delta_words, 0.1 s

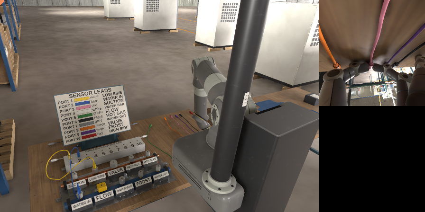R 391 889 1068, 44 78 -44, 81 -13 57, 6, tips 0 -18 157, 30 118 163, 0 12 160, -30 115 165. Base. Camera 898, 1 45 89, 100 -3 0

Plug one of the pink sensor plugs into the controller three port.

R right 1 up 1 near 1 tipaway 0 close 6t500517491i500492506m500474483r500492505 B500500500
